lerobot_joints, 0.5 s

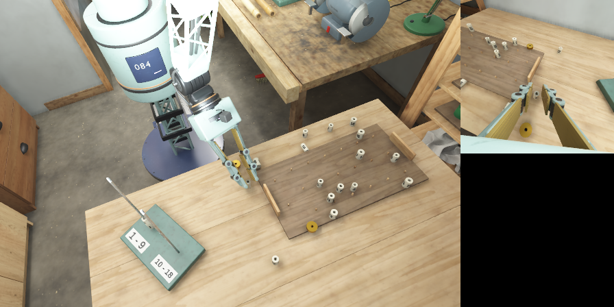R joints -15 64 141 0 -68 0, 675 169 53, 64 17 -75, 25 -97 0, 27. Torso joints 240. Camera 1100 46 805, -57 12 -81, 36 93 -12
{"j1.pos": -14.6, "j2.pos": 64.3, "j3.pos": 141.5, "j4.pos": -0.1, "j5.pos": -67.5, "j6.pos": 0.2, "grip.pos": 15, "t1.pos": 239.7}

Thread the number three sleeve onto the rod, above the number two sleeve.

{"j1.pos": -14.7, "j2.pos": 66.0, "j3.pos": 140.7, "j4.pos": 0.0, "j5.pos": -68.6, "j6.pos": 0.2, "grip.pos": 15, "t1.pos": 239.8}
